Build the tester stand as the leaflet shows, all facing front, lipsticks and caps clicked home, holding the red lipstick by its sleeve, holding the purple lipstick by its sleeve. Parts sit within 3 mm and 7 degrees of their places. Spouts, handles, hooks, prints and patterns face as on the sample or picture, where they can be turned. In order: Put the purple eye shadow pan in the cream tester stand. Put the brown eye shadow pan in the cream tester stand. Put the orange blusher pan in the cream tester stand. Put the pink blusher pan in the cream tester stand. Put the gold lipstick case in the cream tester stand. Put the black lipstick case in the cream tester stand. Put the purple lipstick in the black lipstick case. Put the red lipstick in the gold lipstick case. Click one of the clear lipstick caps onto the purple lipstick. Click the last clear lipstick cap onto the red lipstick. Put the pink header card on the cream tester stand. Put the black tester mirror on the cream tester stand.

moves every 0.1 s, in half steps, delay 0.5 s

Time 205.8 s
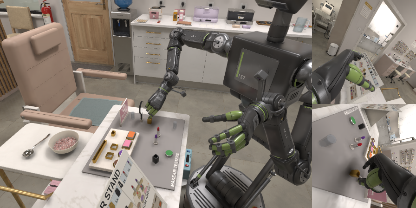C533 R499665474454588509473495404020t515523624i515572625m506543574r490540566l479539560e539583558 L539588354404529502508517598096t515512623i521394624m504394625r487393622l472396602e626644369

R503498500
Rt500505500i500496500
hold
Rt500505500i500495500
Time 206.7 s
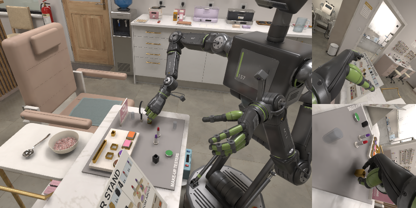C533 R498672474453588508473494404015t515526624i515569625m506543574r490540566l479539560e538588557 L539588354404529502508517598096t515512623i521394624m504394625r487393622l472396602e626644369

Rt501518495i502482494m500500497r500500497l501500498
Rt502525491i504475490l501500497
Rt502520493i503481493m500500497r500500497
Rt502517494i503483494m500500497r500500497l501500497
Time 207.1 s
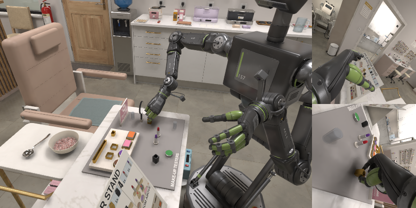C533 R498672474453588508473494404009t515530624i516564625m506543574r490540566l479539560e538588557 L539588354404529502508517598096t515512623i521394624m504394625r487393622l472396602e626644369

Rt502514496i502487496m500500497r500500497
Rt502511497i502489497m500500497r500500497l500500498
Rt501509498i501491498m500500497r500500497l500500498
R503494500t501507498i501493498m500500497
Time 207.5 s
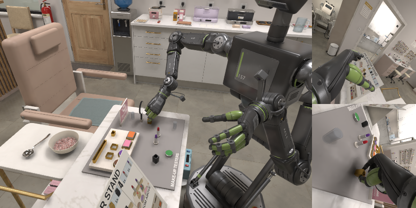C533 R498672474453588508473494404007t515531624i515562625m507544571r490540563l479539557e538588557 L539588354404529502508517598096t515512623i521394624m504394625r487393622l472396602e626644369

R503482500t501505499i501494499m500500497r499501498l500501499
R500468497t500504499i500496499m500501499r499502500
R495448489t500503499i500497499m500500501
R487438476t500503499m500500503r500501502l500500502
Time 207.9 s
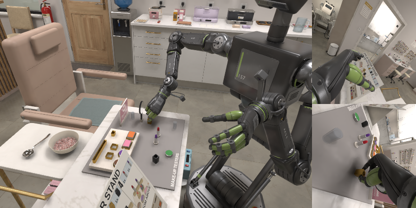C533 R498672474453588508473494404007t515531624i515563625m507544568r491540560l479539554e538588557 L539588354404529502508517598096t515512623i521394624m504394625r487393622l472396602e626644369

R471456451t500502499i500498499m500500504r500500503
R453480424500498500500t500505499i501495499l500500502e462552456
R446494413500496500500t500509498i501491498m499500500r500500501l501500500e454560441
R442494411t501514496i502487496m500500498r500501498l500501498e452552432
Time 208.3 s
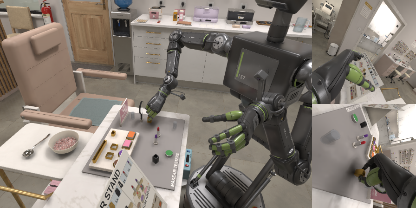C533 R498669474453588508473494404009t516530624i515563626m507544564r490541558l479540553e539586557 L539588354404529502508517598096t515512623i521394624m504394625r487393622l472396602e626644369

R446496413502498501500i502487496m500500497l501501498e455550428
R447492412t501511498i502489497m500500497r500501497l500501498e457542421
R447494412499498502500t501509498i502491497m500500497r500501497l500501498
R446494413t501508498i501492498m500501498
